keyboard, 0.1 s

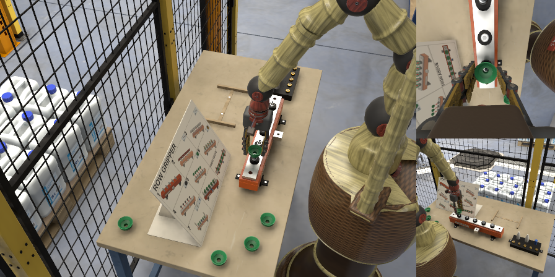R 140 1164 1062, -1 100 0, 95 1 -31, 47. Base. Camera 2136, -2 72 69, 100 2 0

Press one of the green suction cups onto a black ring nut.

> s1 x10
